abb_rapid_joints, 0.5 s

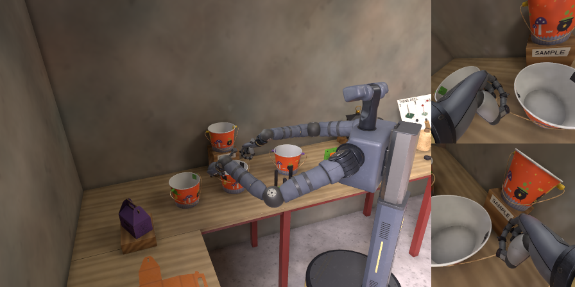R joints 76 3 -76 67 34 -73 76, 685 73 145, 13 17 -98, 98 -14 10, 1, tips 18 34 106, 20 56 108, 7 45 62, -10 44 56, -22 42 51. L joints 56 44 -40 71 69 -57 18, 706 309 144, 10 -39 -92, -99 -1 -10, 0, tips 17 -35 106, 19 -56 108, 6 -45 63, -10 -42 57, -22 -41 51. Torso joints 648. Base. Camera -274 1449 1063, 59 -68 -43, -78 -63 -7
T_ROB_R: MoveAbsJ [76.0,3.0,-75.8,67.4,34.1,-73.2,76.3], vmax, fine, tool0;
T_ROB_R: g_MoveTo 1.2;
T_ROB_R: Set_thumb [18.3,34.2,106.2];
T_ROB_R: Set_index [19.9,56.0,108.3];
T_ROB_R: Set_middle [6.6,44.9,62.5];
T_ROB_R: Set_ring [-10.1,43.5,56.0];
T_ROB_R: Set_little [-21.8,42.3,50.9];
T_ROB_L: MoveAbsJ [56.4,44.2,-40.4,70.9,69.2,-56.5,18.0], vmax, fine, tool0;
T_ROB_L: g_MoveTo 0.4;
T_ROB_L: Set_thumb [17.2,-34.7,105.6];
T_ROB_L: Set_index [18.6,-55.7,108.3];
T_ROB_L: Set_middle [6.3,-44.7,62.7];
T_ROB_L: Set_ring [-9.7,-42.3,56.5];
T_ROB_L: Set_little [-21.6,-40.9,51.1];
Set_torso [647.6];
Set_base [0.0,0.0,0.0];

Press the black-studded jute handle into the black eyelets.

T_ROB_R: MoveAbsJ [74.6,1.6,-76.5,64.7,33.4,-71.0,75.2], vmax, fine, tool0;
T_ROB_R: g_MoveTo 0.0;
T_ROB_R: Set_thumb [19.0,41.7,102.6];
T_ROB_R: Set_index [20.6,47.9,103.3];
T_ROB_R: Set_middle [6.6,45.0,62.4];
T_ROB_R: Set_ring [-10.2,43.6,55.9];
T_ROB_R: Set_little [-21.3,42.3,51.0];
T_ROB_L: MoveAbsJ [54.5,43.4,-40.6,70.1,68.6,-54.3,17.4], vmax, fine, tool0;
T_ROB_L: g_MoveTo 0.0;
T_ROB_L: Set_thumb [19.7,-51.0,96.2];
T_ROB_L: Set_index [22.7,-38.5,96.3];
T_ROB_L: Set_middle [6.3,-44.2,63.4];
T_ROB_L: Set_ring [-9.8,-42.0,56.5];
T_ROB_L: Set_little [-21.2,-41.0,51.0];
